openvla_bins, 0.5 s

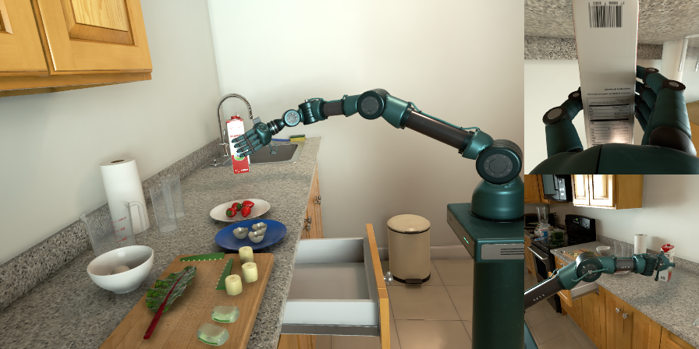R -97 -119 1568, -88 47 -1, 14 23 -96, 60, tips 0 -44 144, 35 35 147, 12 34 147, -12 34 147, -35 33 146. Camera 1346, -12 -96 -25

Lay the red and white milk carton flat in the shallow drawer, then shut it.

134 120 127 128 128 128 91 128 128 128 128 128 128 128 128 128 128 128 128 128 128 128
